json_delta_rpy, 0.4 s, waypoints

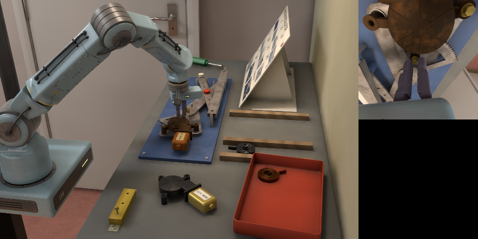R 473 327 55, 0 0 -100, -93 -38 0, 9. Base. Camera 769 -1006 727, -19 87 -46, 98 20 -4

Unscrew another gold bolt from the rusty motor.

{"arm": {"position": {"x": 0.3, "y": -4.5, "z": 0.0}, "rotation": {"roll": -0.5, "pitch": -0.2, "yaw": 41.6}, "grip": 0.00}}
